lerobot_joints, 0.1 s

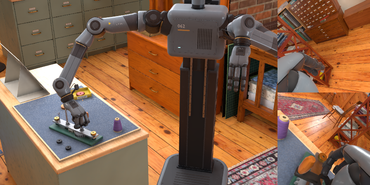R joints 46 86 -102 66 -4 51 56, 478 -504 83, 0 0 -100, 49 87 0, 9, tips 17 27 108, 25 63 110, 6 44 64, -13 42 57. L joints 42 65 -19 129 58 -97 54, 559 215 434, 0 1 -100, -100 1 0, 96, tips 17 13 122, 29 -106 123, 6 -107 125, -18 -107 121. Torso joints 723. Base. Camera 1977 252 1094, -85 -26 -45, -27 96 -3
{"right_j1.pos": 46.4, "right_j2.pos": 85.6, "right_j3.pos": -101.6, "right_j4.pos": 65.8, "right_j5.pos": -3.6, "right_j6.pos": 51.2, "right_j7.pos": 56.0, "right_grip.pos": 10, "right_thumb_x.pos": 16.8, "right_thumb_y.pos": 27.5, "right_thumb_z.pos": 107.6, "right_index_x.pos": 25.4, "right_index_y.pos": 62.6, "right_index_z.pos": 109.7, "right_middle_x.pos": 5.6, "right_middle_y.pos": 44.1, "right_middle_z.pos": 64.0, "right_ring_x.pos": -13.5, "right_ring_y.pos": 41.9, "right_ring_z.pos": 57.0, "left_j1.pos": 41.9, "left_j2.pos": 64.6, "left_j3.pos": -18.7, "left_j4.pos": 129.5, "left_j5.pos": 58.1, "left_j6.pos": -97.4, "left_j7.pos": 53.7, "left_grip.pos": 100, "left_thumb_x.pos": 16.9, "left_thumb_y.pos": 12.7, "left_thumb_z.pos": 121.9, "left_index_x.pos": 29.1, "left_index_y.pos": -106.0, "left_index_z.pos": 123.5, "left_middle_x.pos": 5.6, "left_middle_y.pos": -106.9, "left_middle_z.pos": 124.6, "left_ring_x.pos": -18.0, "left_ring_y.pos": -107.0, "left_ring_z.pos": 121.0, "t1.pos": 723.0, "forward.pos": 0.0, "left.pos": 0.0, "turn_left.pos": 0.0}

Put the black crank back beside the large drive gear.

{"right_j1.pos": 46.6, "right_j2.pos": 85.5, "right_j3.pos": -101.7, "right_j4.pos": 65.7, "right_j5.pos": -4.1, "right_j6.pos": 51.4, "right_j7.pos": 55.7, "right_grip.pos": 0, "right_thumb_x.pos": 19.2, "right_thumb_y.pos": 39.8, "right_thumb_z.pos": 103.0, "right_index_x.pos": 24.4, "right_index_y.pos": 48.7, "right_index_z.pos": 102.4, "right_middle_x.pos": 5.6, "right_middle_y.pos": 44.1, "right_middle_z.pos": 63.9, "right_ring_x.pos": -13.3, "right_ring_y.pos": 41.7, "right_ring_z.pos": 57.4, "left_j1.pos": 41.8, "left_j2.pos": 64.7, "left_j3.pos": -18.7, "left_j4.pos": 129.5, "left_j5.pos": 58.2, "left_j6.pos": -97.4, "left_j7.pos": 53.7, "left_grip.pos": 100, "left_thumb_x.pos": 16.9, "left_thumb_y.pos": 12.7, "left_thumb_z.pos": 122.0, "left_index_x.pos": 29.1, "left_index_y.pos": -106.0, "left_index_z.pos": 123.5, "left_middle_x.pos": 5.6, "left_middle_y.pos": -106.9, "left_middle_z.pos": 124.6, "left_ring_x.pos": -18.0, "left_ring_y.pos": -107.0, "left_ring_z.pos": 121.0, "t1.pos": 723.1, "forward.pos": 0.0, "left.pos": 0.0, "turn_left.pos": 0.0}
